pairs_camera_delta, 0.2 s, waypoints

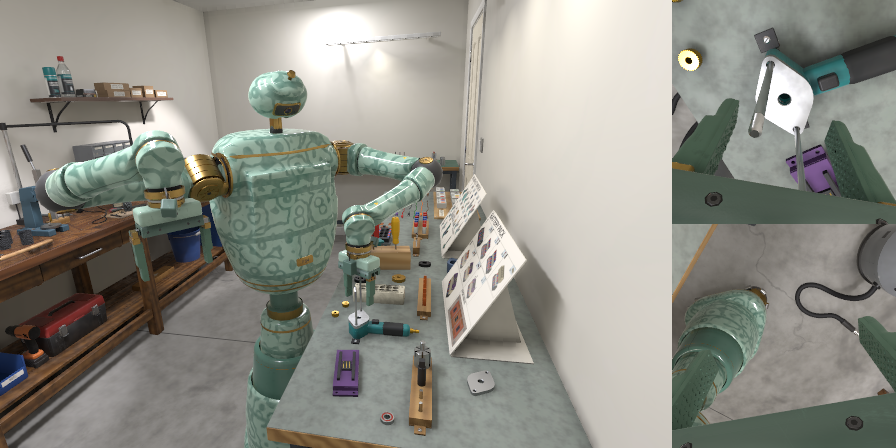R -307 79 765, 4 95 30, -78 22 -59, 110. L 63 197 1076, 3 96 28, 69 19 -70, 68. Base. Camera 613, -4 -95 -29

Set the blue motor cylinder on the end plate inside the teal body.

R: position x=+0 y=+0 z=+0 | L: position x=+6 y=-50 z=+6 rotation rx=+0.0 ry=-1.0 rz=-0.3 | base forward=+0 left=+0 turn_left=+0.0
